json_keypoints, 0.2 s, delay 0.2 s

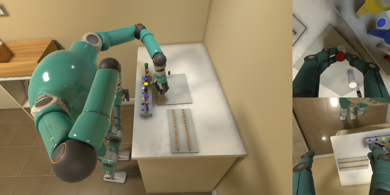R 278 -142 1078, 0 0 -100, 0 100 0, 126, tips 0 -75 146, 12 74 147, -12 74 147. L 424 195 861, 1 0 -100, -77 64 -1, 15, tips 0 16 145, 12 -15 146, -12 -16 146. Base. Camera 468 -575 1670, -12 65 -75, 99 10 -7
{"right": {"points": [278.3, -141.9, 1198.4, 277.9, -215.2, 1078.6, 277.9, -69.1, 1078.2], "thumb": [0.0, -74.9, 145.6], "index": [11.5, 73.6, 146.7], "middle": [-11.5, 73.6, 146.7]}, "left": {"points": [422.7, 195.5, 981.0, 410.8, 206.3, 860.8, 437.4, 184.3, 861.2], "thumb": [0.0, 16.2, 144.6], "index": [11.5, -15.2, 146.0], "middle": [-11.5, -15.6, 145.8]}, "base": [0.0, 0.0, 0.000]}

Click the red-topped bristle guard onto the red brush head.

{"right": {"points": [278.5, -142.0, 1198.6, 278.2, -215.3, 1078.8, 278.1, -69.2, 1078.5]}, "left": {"points": [407.9, 210.7, 1029.5, 401.9, 216.0, 909.4, 417.2, 203.2, 909.7], "thumb": [0.0, -6.5, 133.4], "index": [11.5, 4.6, 138.2], "middle": [-11.5, 3.6, 138.0]}, "base": [-0.1, -0.2, 0.000]}
